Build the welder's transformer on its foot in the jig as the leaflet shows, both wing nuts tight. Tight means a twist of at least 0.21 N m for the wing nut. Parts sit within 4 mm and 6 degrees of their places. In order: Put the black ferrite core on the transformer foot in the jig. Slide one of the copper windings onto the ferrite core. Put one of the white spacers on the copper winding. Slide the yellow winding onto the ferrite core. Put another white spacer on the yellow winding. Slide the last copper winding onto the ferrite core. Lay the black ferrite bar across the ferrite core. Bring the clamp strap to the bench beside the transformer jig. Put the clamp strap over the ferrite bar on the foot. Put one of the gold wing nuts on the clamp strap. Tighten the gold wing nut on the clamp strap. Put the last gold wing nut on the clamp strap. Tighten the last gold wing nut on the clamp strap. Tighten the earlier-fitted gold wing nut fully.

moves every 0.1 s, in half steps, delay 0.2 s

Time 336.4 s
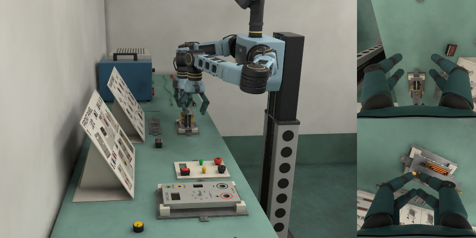C518 R507630706499600499545499411008t519487631i519511630m481506627r481494628e512577781 L516617638496600500401496489055t519536631i519465631m481465631r481536631e566570581

R500502500500512502500
R500502500500510502500
R500502500500512500500
R500502500500516500500
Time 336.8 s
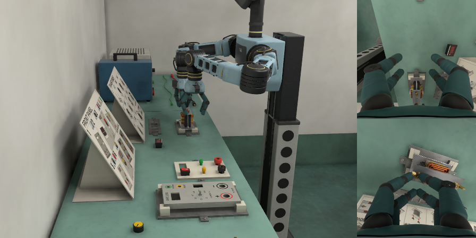C518 R507630706499600499538499407008t519487631i519511630m481506627r481494628e512577782 L516617638496600500401496489055t519536631i519465631m481465631r481536631e566570581

R500502502500524500500
R500502502500528500500
R498502502500530500500
R498502504500530500500
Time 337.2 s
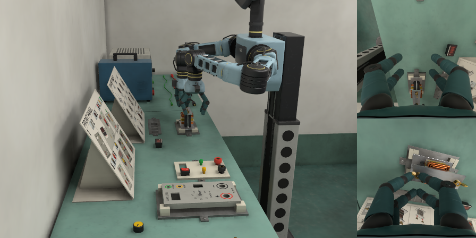C518 R507630706499600499528499404008t519487631i519511630m481506627r481494628e512578782 L516617638496600500401496489055t519536631i519465631m481465631r481536631e566570581

R500502504500530502500
R500502504500532502500
R498502504500532502500
R498502504500532500500
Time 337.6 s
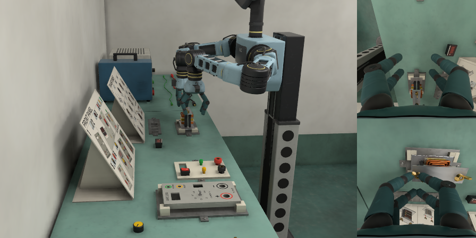C518 R507630707498600499510499400008t519487631i519512630m481506627r481494628e513578783 L516617638496600500401496489055t519536631i519465631m481465631r481536631e566570581

R500502504500530500500e500498504
R500502504500530500500
R500502504500530500500
R500502504500530500500
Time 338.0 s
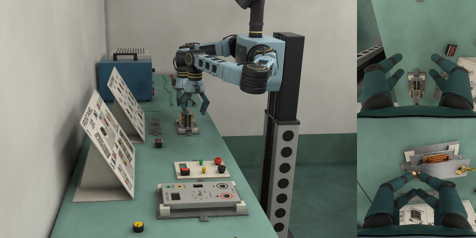C518 R506630707498600499494499400008t519487631i519512630m481506627r481494628e513578784 L516617638496600500401496489055t519536631i519465631m481465631r481536631e566570581

R500502506500532502500
R500502506500532502500
R500502506500532500500
R500502506500530500500
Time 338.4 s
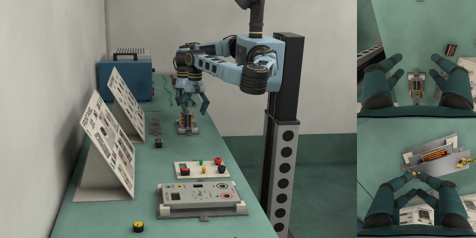C518 R507630708498600500475499403008t519487631i519512630m481506627r481494628e513578785 L516617638496600500401496489055t519536631i519465631m481465631r481536631e566570581

R500502506500530500500
R500502506500530500500
R500502504500530500500
R500502504500526500500t499500500i500500501
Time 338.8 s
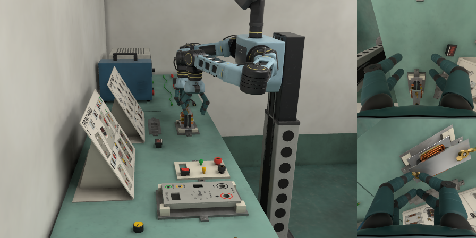C518 R507630708498600500461499408009t519487631i519512630m481506627r481494628e514579785 L516617638496600500401496489055t519536631i519465631m481465631r481536631e566570581

R500502504500520502500
R500502504500514502500t499501499i500501502
R500502504502512500500i500504503
R500502504502510500500t501503499i500506503
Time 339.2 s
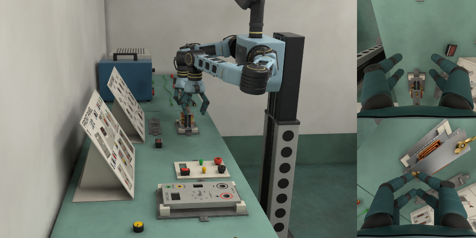C518 R507630709498600500448498415007t518487631i519510630m481506627r481494628e514580786 L516617638496600500401496489055t519536631i519465631m481465631r481536631e566570581

R500502504500512500500t502504499i500508503
R500504504500518500500
R502504506500522500500
R502502504502522502500t500501500i500502500
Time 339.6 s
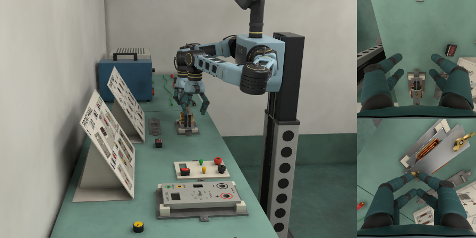C518 R507630709498600500442499418007t519487631i519511631m481506627r481494628e514580786 L516617638496600500401496489055t519536631i519465631m481465631r481536631e566570581

R500502504502518502500t499500500i500503499
R500504504502514500500i500504499
R500502504500512500500t499501499i500505499
R500502504500512500500t500502499i500506501
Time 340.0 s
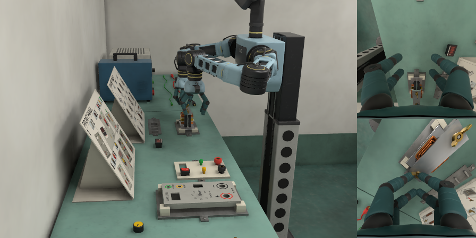C518 R507630709498600501434499425008t518487631i519511630m481506627r481494628e514580786 L516617638496600500401496489055t519536631i519465631m481465631r481536631e566570581

R500500504500512500500t501503499i500505502
R504500504500516500500
R504500504500522502500
R504500504500528502500t501500500i500493500e500496504
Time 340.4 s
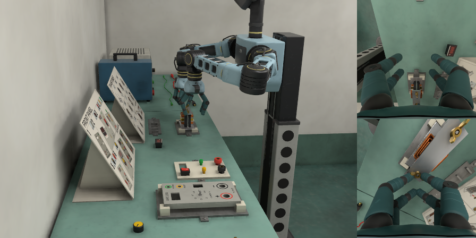C518 R507630709498600501429499430014t518487631i519517631m481506627r481494628e514581786 L515617638496600500401496489055t519536631i519465631m481465631r481536631e566570581

R506500504500530500500
R506500504500530500500
R506500506500530500500t501502500i500495499
R508500506500530500500t501503500
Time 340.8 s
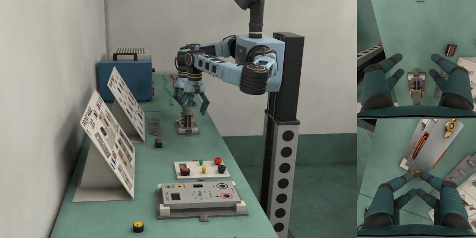C518 R507630710498600501419499441013t518486631i519516632m481506627r481494628e514580787 L515617638496600500401496489055t519536631i519465631m481465631r481536631e566571581

R508500506500528500500t501505500
R506500504500520500500
hold
hold
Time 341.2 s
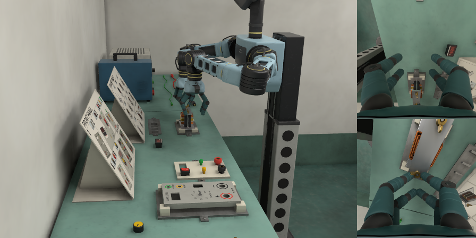C518 R508630710498600501411499455012t519487632i519516633m481506627r481494628e515581787 L515617638496600500401496489055t519536631i519465631m481465631r481536631e566570581

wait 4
R500502502
R498502500
hold
hold
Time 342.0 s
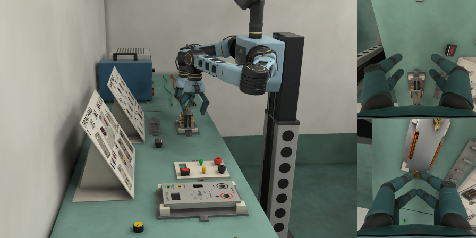C518 R508630710498600501410499457012t519488633i519516633m481506627r481494628e515581787 L516617638496600500401496489055t519536631i519465631m481465631r481536631e566571581

Rt499500498
Rt499499497
Rt499498497
Rt500501496
Rt501506498i500494498
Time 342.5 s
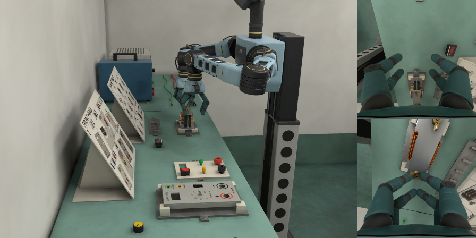C518 R507630710498600501409499457013t518485629i519514632m481506627r481494628e515581787 L515617638496600500401497489055t519536631i519465631m481465631r481536631e566571581

Rt502509500i500492498
Ri500490496
Rt501507499i500488496
hold
hold
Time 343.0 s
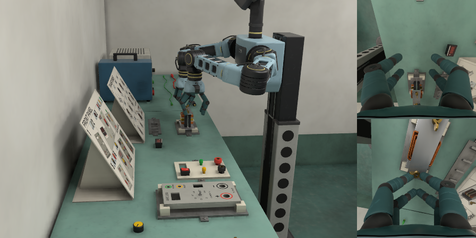C518 R507630710498600501410499457010t519488631i519514632m481506627r481494628e515581787 L516617638496600500401496489055t519536631i519465631m481465631r481536631e566570581

hold
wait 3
R502500502500506500500
R504500502500512500500
R504500502500518500500
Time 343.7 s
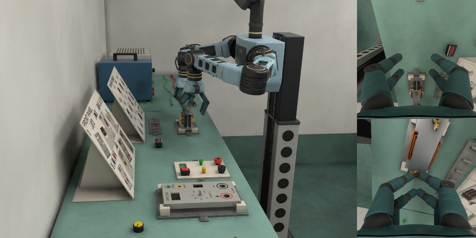C518 R507630710498600501409499458009t519488631i519513632m481506627r481494628e515581787 L515617638496600500401496489055t519536631i519465631m481465631r481536631e566571581

R506500502500518500500
R504500502500518500500
R504500502500518500500
R504500502500518500500
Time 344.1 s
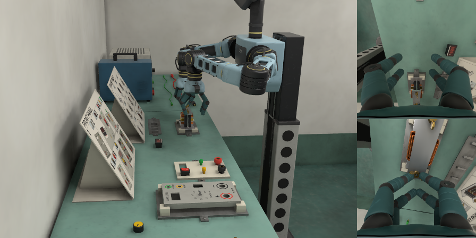C518 R508630710498600501406499466009t519488631i519513632m481506627r481494628e515581787 L515617638496600500401496489055t519536631i519465631m481465631r481536631e566571581

R506500502500518502500
R504500502500518502500
R504500502500520500500
R504500502500520500500
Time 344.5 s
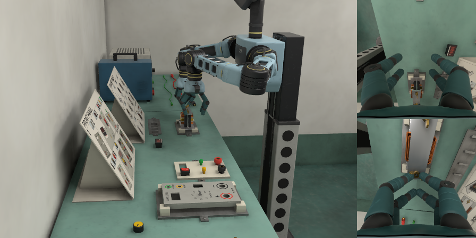C518 R508630710498600502403499475009t519488631i519513632m481506627r481494628e515582787 L515617638496600500401496489055t519536631i519465631m481465631r481536631e566571581

R504500502500518500500
R504500502500518500500
R504500502500518500500
R506500502500518500500
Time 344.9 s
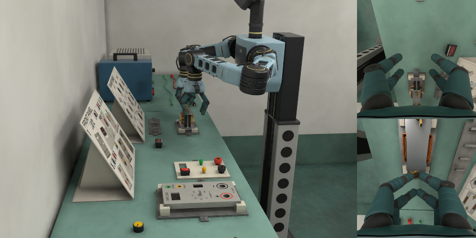C518 R508630710498600502401499486009t519488631i519513632m481506627r481494628e515582788 L515617638496600500401496489055t519536631i519465631m481465631r481536631e566571581

R506500502500518500500
hold
hold
hold
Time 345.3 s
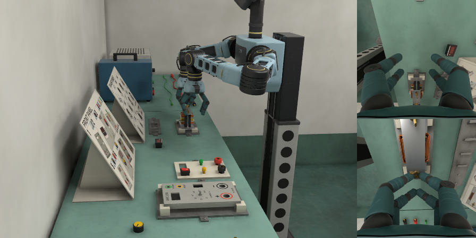C518 R509630711499600502400499497009t519488631i519513632m481506627r481494628e515583788 L515617638496600500401496489055t519536631i519465631m481465631r481536631e566571581

hold
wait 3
R502500502500508500500
R504500502500514500500
R504500502500518500500
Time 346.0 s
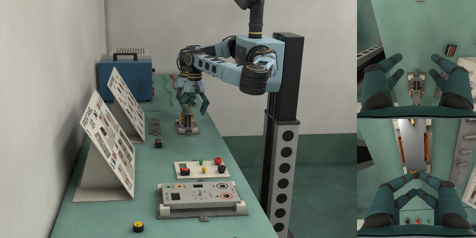C518 R509630711499600502400499498009t519488631i519513632m481506627r481494628e515583788 L515617638496600500401496489055t519536631i519465631m481465631r481536631e566571581

R504500502500518502500
R504500502500518502500
R504500502500518500500
R506500502500518500500
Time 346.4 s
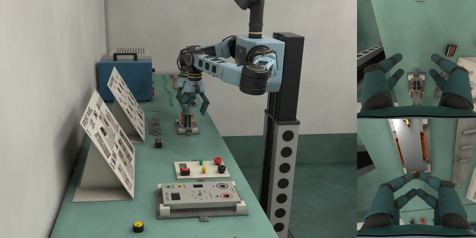C518 R509630711499600502400498508009t519488631i519513632m481506627r481494628e515583788 L515617638496600500401496489055t519536631i519465631m481465631r481536631e566571581

R506500502500518500500
R504500502500520500500
R504500502500520500500e498496500
R504500502500518500500
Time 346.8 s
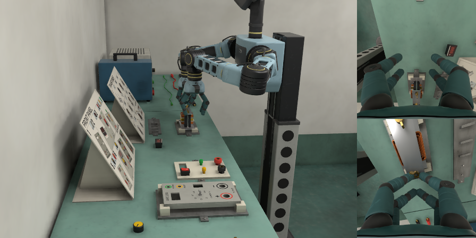C518 R509630711499600502402499518009t519488631i519513632m481506627r481494628e516584788 L515617638496600500401496489055t519536631i519465631m481465631r481536631e566571581

R504500502500518500500
R504500502
hold
hold
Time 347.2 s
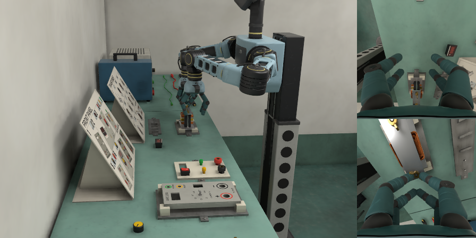C518 R510630711499600502404499528009t518488631i519513632m481506627r481494628e515583788 L515617638496600500401496489055t519536631i519465631m481465631r481536631e566571581

Ri500496498
Ri500495497
Ri500493497
Ri500491496
Ri500488496
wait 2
R502500502500508500500
R504500502500514500500
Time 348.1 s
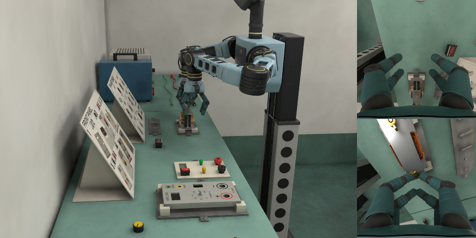C518 R510630711499600502404499529009t518488631i519513632m481506627r481494628e515583788 L515617638496600500401496489055t519536631i519465631m481465631r481536631e566571581

R504500502500518500500
R504500502500518500500
R504500500500518500500
R504500500500518500500
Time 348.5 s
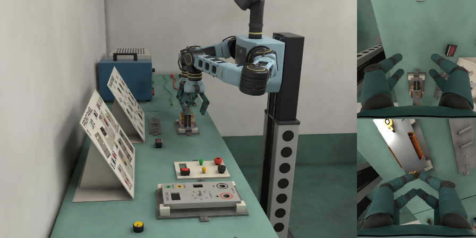C518 R510630711500600502407499536009t518488631i519513632m481506627r481494628e515584787 L515617638496600500401496489055t519536631i519465631m481465631r481536631e566571581

R504500500500520500500
R504500502500520500500
R504500502500520502500
R504500502500518502500
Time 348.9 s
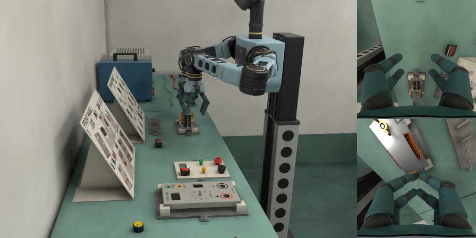C518 R510630710500600502411499546009t518488631i519513632m481506627r481494628e515584787 L515617638496600500401496489055t519536631i519465631m481465631r481536631e566571581

R504500500500518500500
R504500500500518500500
hold
R502500502500508500500
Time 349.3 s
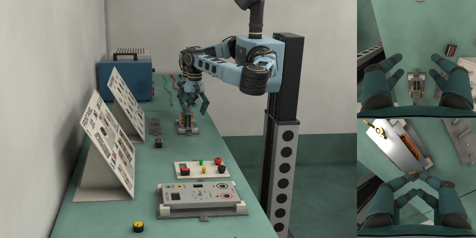C518 R511630710500600502417499555009t518488631i519513632m481506627r481494628e515585787 L515617638496600500401496489055t519536631i519465631m481465631r481536631e566571581

hold
hold
hold
hold
hold
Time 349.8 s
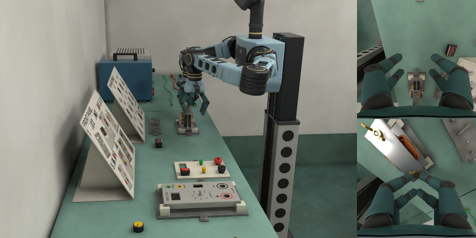C518 R511630710500600502418499557009t518488631i519513632m481506627r481494628e515585787 L515617638496600500401496489055t519536631i519465631m481465631r481536631e566571581

R502500502500508500500
R504500502500514500500
R504500500500518500500
R504500500500518500500
R504498500500518500500
R504498500500520500500
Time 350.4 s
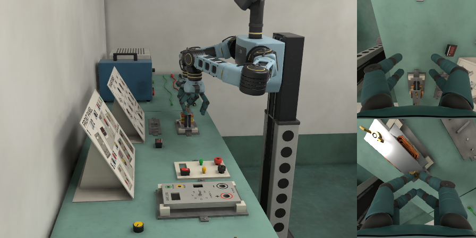C518 R511630710500600502422499563009t518488631i519513632m481506627r481494628e515585786 L515617638496600500401496489055t519536631i519465631m481465631r481536631e566571581

R504500500500520500500
R504500500500520500500
R504500500500518500500
R504500500500518500500
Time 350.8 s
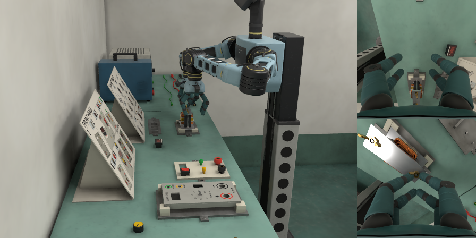C518 R511630710500600502430499571009t518488631i519513632m481506627r481494628e515586786 L515617638496600500401496489055t519536631i519465631m481465631r481536631e566571581

R504500500500518500500
R504500500500520500500i500497499
R504500500500520500500i500495498
R504500500500518500500i500492497
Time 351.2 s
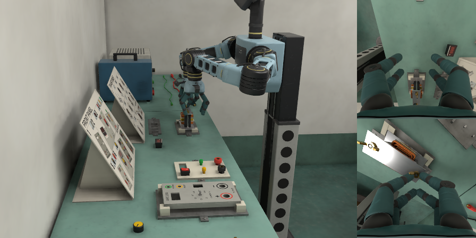C518 R512630710501600502436499577010t518488631i519513632m481506627r481494628e515586786 L515617638496600500401496489055t519536631i519465631m481465631r481536631e566571581

R504500502500514500500i500489496
Ri500488496
hold
hold
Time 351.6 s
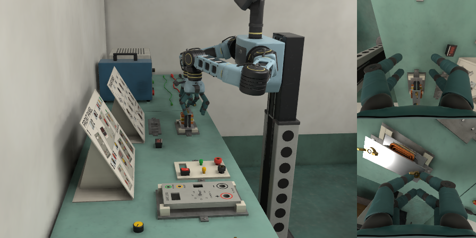C518 R512630709501600502443499582010t518488631i519514632m481506627r481494628e515587785 L515617638496600500401496489055t519536631i519465631m481465631r481536631e566571581

hold
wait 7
R502500502500508500500
R502500502500514500500
R502500500500518500500
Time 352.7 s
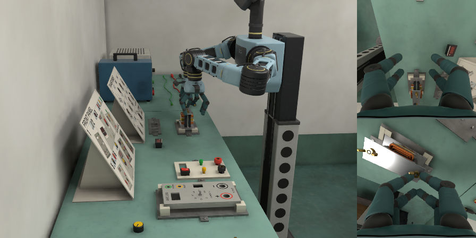C518 R512630710501600502444499583010t518488631i519514632m481506627r481494628e515587785 L515617638496600500401496489055t519536631i519465631m481465631r481536631e566571581

R504500500500518500500
R504500500500520500500
R504500500500518500500
R502500500500514500500
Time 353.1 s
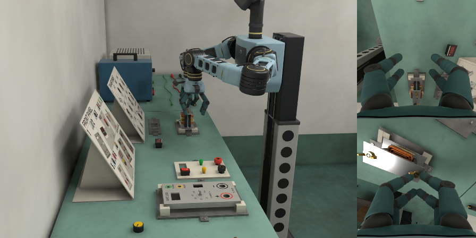C518 R512630709501600502451499587010t518488631i519513632m481506627r481494628e515587785 L515617638496600500401496489055t519536631i519465631m481465631r481536631e566571581

hold
hold
hold
hold
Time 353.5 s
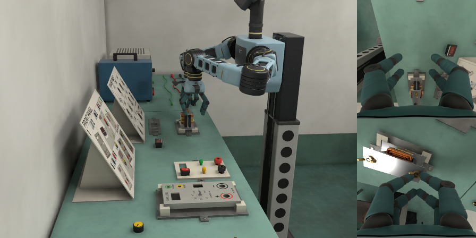C518 R512630709501600502457499590010t518488631i519513632m481506627r481494628e515588784 L516617638496600500401496489055t519536631i519465631m481465631r481536631e566571581

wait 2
Rt501503499i500499500m500496498r500504498
Rt500499500i500501500m500501500r500500501
Rt500498500i500502500m500502500r500498500
Rt500496500i500504499m500504500r500496500
Rt501490500i500511499m500511501r500489501
Rt501485500i500515499m500515503r500484503
Rt501486499i500514498m500513502r500485502
Rt501494500i500505500m500509502
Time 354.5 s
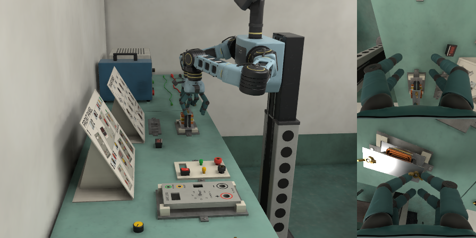C518 R512630709501600502457499590025t518480631i519521632m481514628r481487629e515588784 L515617638496600500401497489055t519536631i519465631m481465631r481536631e566571581

R502498502t500501500i500499500m500505501r500494501
Rm500503501
R502498502500492500500t500502500
R502500504500480500500m500502500e500490504
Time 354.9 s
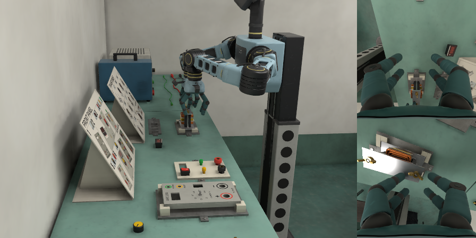C518 R512630709501600502458499591039t518472631i519528631m481525631r481475631e515588784 L515617638496600500401496489055t519536631i519465631m481465631r481536631e566571581

R500500506500468500500
R498500508500462502500m500501500
R500496508500464500500
R500488506500474500500
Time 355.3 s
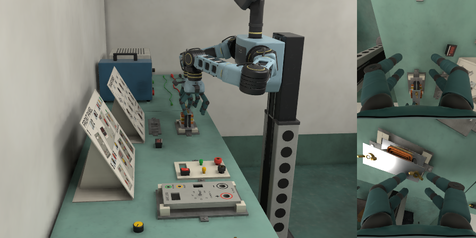C518 R512630709501600502447499585038t518473631i519527631m481526631r481474631e515586785 L515617638496600500401496489055t519536631i519465631m481465631r481536631e566570581

R502478502500482500500
R502468502500486500500
R502466500500488500500
R502468500500488500500e492474498
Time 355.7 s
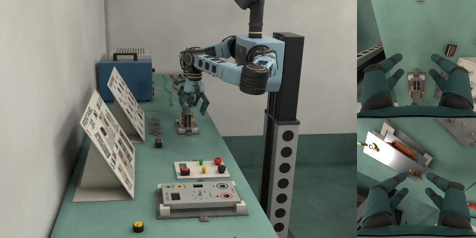C518 R512628710500600502434499575038t518473631i519527631m481527631r481474631e515584785 L515617638496600500401496489055t519536631i519465631m481465631r481536631e566570581

R502476500
R502486502
R502494502500498500500
hold
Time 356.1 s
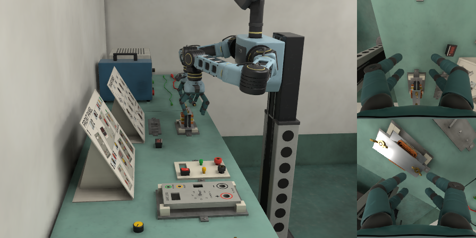C518 R512623710500600502430498571038t518473631i519527631m481527631r481474631e514581785 L515617638496600500401496489055t519536631i519465631m481465631r481536631e566570581

hold
R502498488500494500500
R503498472500486500500
R504498452500478500500
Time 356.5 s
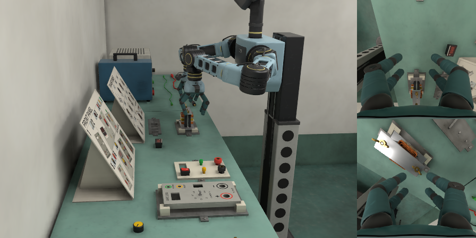C518 R512623709500600502429498570038t518473631i519527631m481527631r481474631e514581785 L515617638496600500401496489055t519536631i519465631m481465631r481536631e566570581

R504498438500472500500
R502498432498468500500
R502496430498468500500
R504498434498468500500
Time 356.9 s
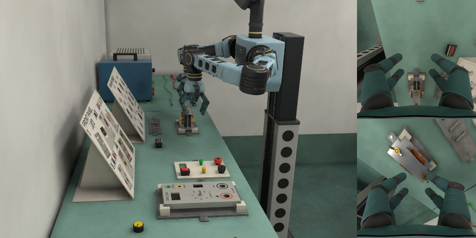C518 R512622698500600503418499557038t518473631i519527631m481527631r481474631e511581775 L515617638496600500401496489055t519536631i519465631m481465631r481536631e566570581

R504502440498470502500
R503512460498480502500
R503518480
hold
